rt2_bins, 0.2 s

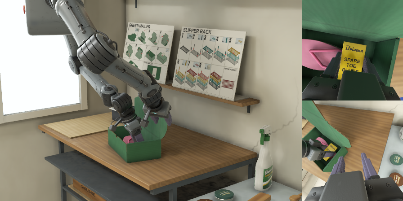R 414 -160 204, 39 62 -68, 82 -57 -4, 45. L 355 26 52, 37 7 -93, 17 -99 0, 58. Base. Camera -10 -1869 695, 21 95 -23, 98 -22 0

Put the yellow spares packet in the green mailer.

0 128 128 128 128 128 128 132 128 128 128 127 128 128 65 128 128 128
